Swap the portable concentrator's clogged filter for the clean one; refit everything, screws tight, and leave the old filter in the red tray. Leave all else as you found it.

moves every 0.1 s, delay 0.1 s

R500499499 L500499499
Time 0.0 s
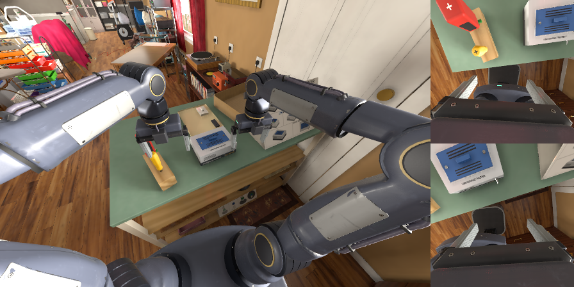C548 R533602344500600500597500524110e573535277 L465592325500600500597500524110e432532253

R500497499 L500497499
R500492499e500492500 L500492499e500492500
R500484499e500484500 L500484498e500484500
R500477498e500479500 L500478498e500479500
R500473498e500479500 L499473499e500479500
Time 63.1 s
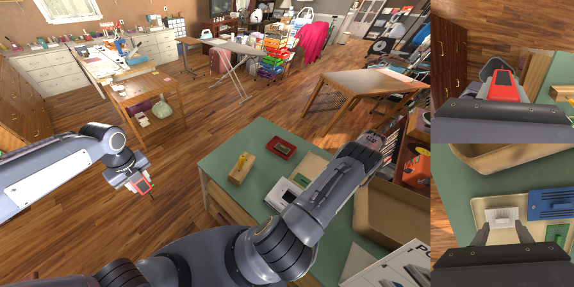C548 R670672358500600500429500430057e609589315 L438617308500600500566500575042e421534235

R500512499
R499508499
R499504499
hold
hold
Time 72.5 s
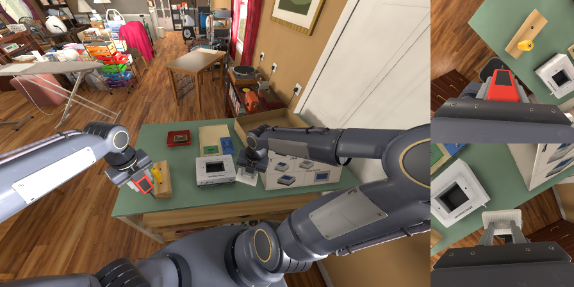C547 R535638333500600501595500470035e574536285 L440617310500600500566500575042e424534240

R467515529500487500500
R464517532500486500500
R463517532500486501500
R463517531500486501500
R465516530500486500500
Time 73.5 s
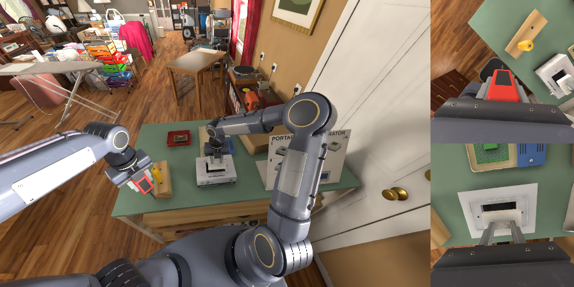C547 R503651358500600500599500512035e558551322 L440617310500600500566500575042e424534239

R499509503
R501509501
R501506501
R501503501
hold
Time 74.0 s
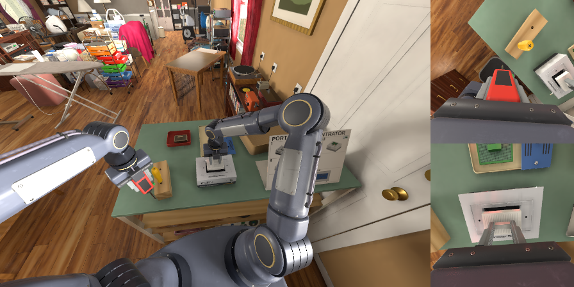C547 R503655359500600500599500513035e557552324 L440617310500600500566500575042e424534239

hold
hold
hold
R502502503
R502503503
hold
R501501502
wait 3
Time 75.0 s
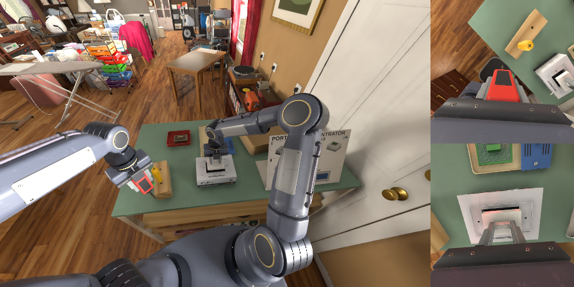C547 R503655359500600500599500512035e557553324 L440617310500600500566500575042e424534239

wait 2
R500507500
R500513499500500499500
R501515500502500498500
R501513501504500497500
R501510501505500497500
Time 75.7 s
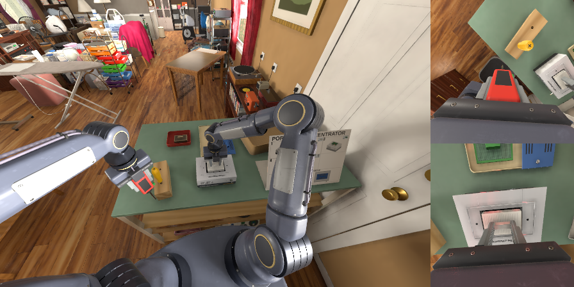C547 R503660359502600503599497512035e554554325 L440617310500600500566500575042e424534239

R501507501504500498500
R501505502502500499500
R501505501
R500504500
R499503499499500501500
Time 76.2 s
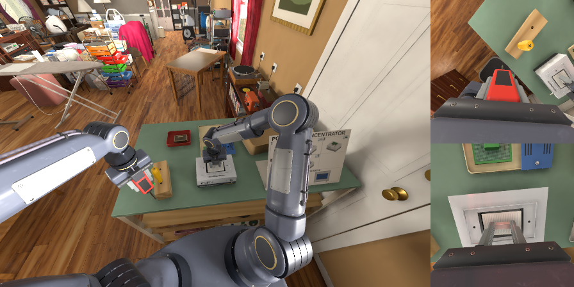C547 R503663359505600507599495512035e552554325 L440617310500600500566500575042e424534239

R499504500497500502500
R501505501495500503500
R501506502495500503500
R502506502496500502500
hold
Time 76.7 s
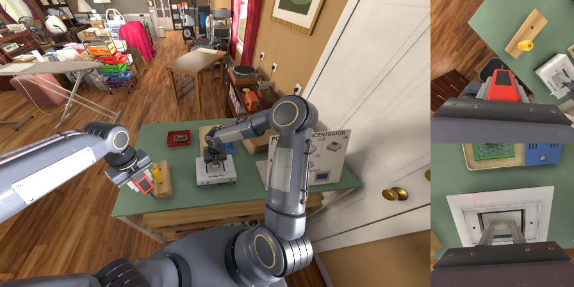C547 R503665359501600500599499513035e554556328 L440617310500600500566500575042e424534239

hold
hold
R501507501
R501513501e497506506
R500515501
R501512501
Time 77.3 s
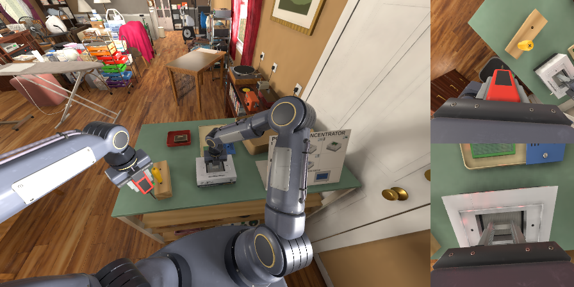C547 R503668359501600500599499513035e554559330 L440617310500600500566500575042e424534239

R501508501
R501506501
hold
hold
R501501501
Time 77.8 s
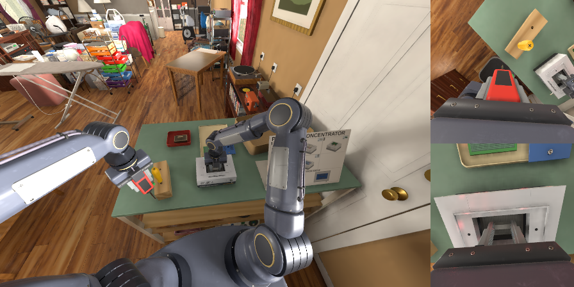C547 R503671359500600500599500513035e554560331 L440617310500600500566500575042e424534239

hold
hold
hold
R501501501500500500522
hold
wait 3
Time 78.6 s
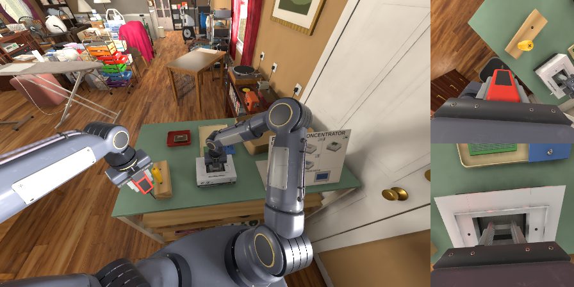C547 R503670359500600500599500513046e554559331 L440617310500600500566500575042e424534239

hold
hold
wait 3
R501489502499500500500
R501476504
R499468515
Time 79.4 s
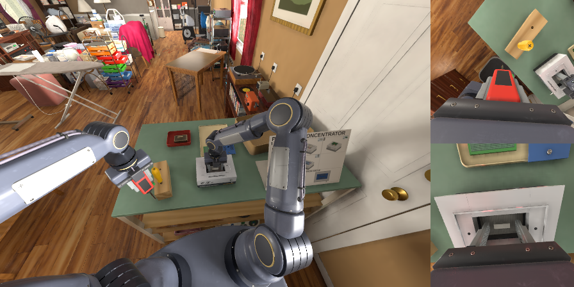C547 R503667359500600500599500513057e555557329 L440617310500600500566500575042e424534239

R496469529
R494482543
R493495552
R493502556
R492503556
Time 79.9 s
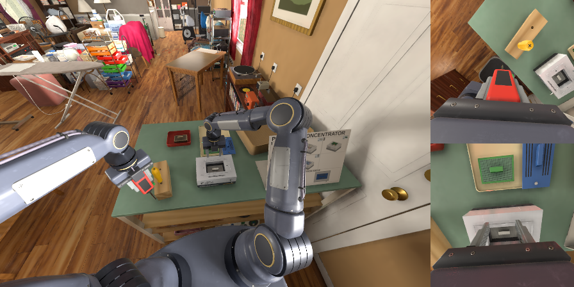C547 R500657378500600499599500513057e551564335 L440617310500600500566500575042e424534239

R492507555e479534523
R493512552e478538522
R496522540
R497529524
R499526511
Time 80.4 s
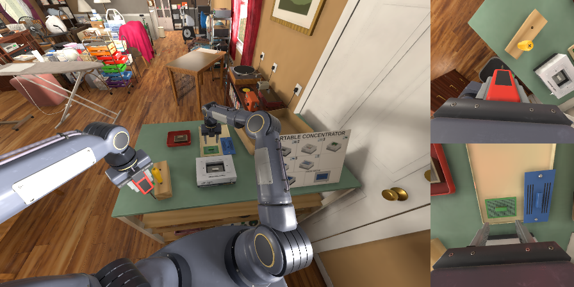C547 R496663402500600498599500513057e542583345 L440617310500600500566500575042e424534239

R500519504
R501514502
R501514501
R501512502
R500508502
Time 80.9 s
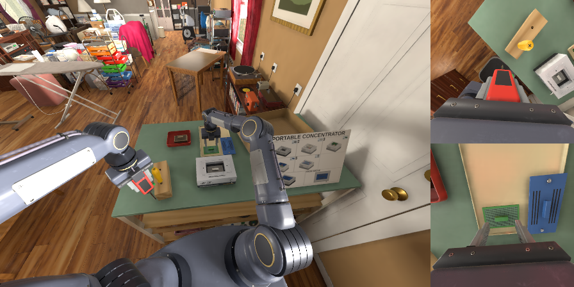C547 R496672403500600499599500513057e541587346 L440617310500600500566500575042e424534239

R500505501
hold
R501501501
hold
R501503501
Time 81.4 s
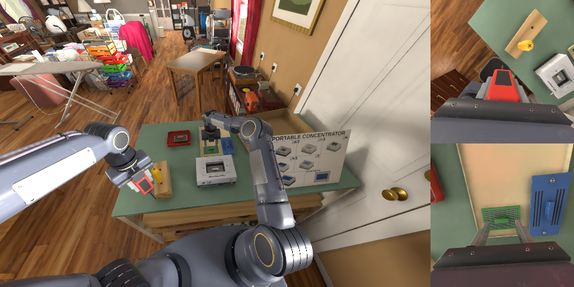C547 R496673404500600499599500513057e541587346 L440617310500600500566500575042e424534239

R500510501
R499517501501499501500
R499518502
R501515501500500500500
R501511501
